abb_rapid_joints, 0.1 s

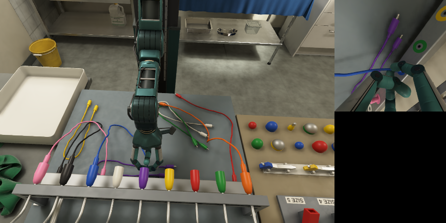R joints -1 24 69 0 -100 2, 580 10 906, 54 0 -84, 84 0 54, 16, tips 0 30 106, 8 5 147, -8 5 147. Torso joints 824. Base. Camera 820 68 1526, -61 0 -79, -3 100 3
MoveAbsJ [-1.4,24.0,68.9,0.1,-100.4,1.5], vmax, fine, tool0;
g_MoveTo 16.0;
Set_thumb [0.0,29.8,105.6];
Set_index [8.2,4.7,147.3];
Set_middle [-8.3,4.8,147.4];
Set_torso [824.2];
Set_base [0.0,0.0,0.0];

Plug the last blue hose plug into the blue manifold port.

MoveAbsJ [-1.3,25.0,67.3,0.1,-99.6,1.5], vmax, fine, tool0;
g_MoveTo 20.3;
Set_thumb [0.0,29.8,106.6];
Set_index [-11.2,-6.9,132.2];
Set_middle [11.0,-6.8,132.5];
